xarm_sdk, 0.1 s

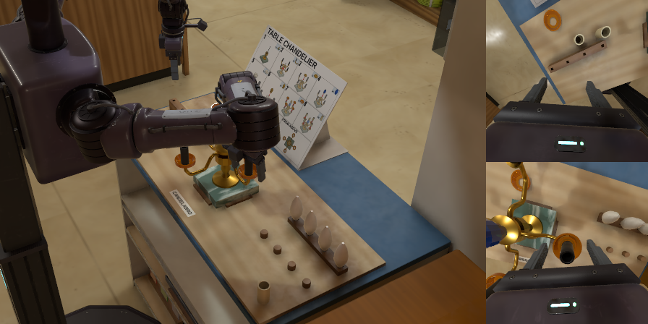R 473 -125 963, 20 6 -98, 34 -94 1, 78. L 501 364 1008, 0 0 -100, -49 -87 0, 78. Base. Camera -199 -1228 2022, 40 67 -62, 86 -50 1
right.set_servo_cartesian([473.0, -125.1, 963.2, 179.6, -11.9, 20.2])
right.set_gripper_position(600)
left.set_servo_cartesian([500.9, 364.2, 1008.3, 179.9, -0.1, -29.5])
left.set_gripper_position(600)
base.move(0.0, 0.0, 0.0)

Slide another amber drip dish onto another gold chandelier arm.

right.set_servo_cartesian([471.9, -125.6, 969.5, 179.6, -11.9, 20.2])
left.set_servo_cartesian([505.1, 363.7, 1004.7, 180.0, -0.1, -29.5])
